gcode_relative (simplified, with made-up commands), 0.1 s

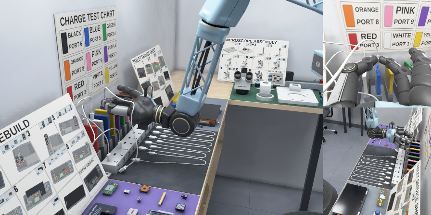R 896 76 207, 95 -30 7, -30 -95 -7, 0, tips 0 -10 173, 30 95 177, 0 13 177, -30 94 176. Base. Camera 640 1054 574, 7 -93 -36, -100 -8 1

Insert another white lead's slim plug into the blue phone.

G91 G1 X7.1 Y-1.8 Z-0.5
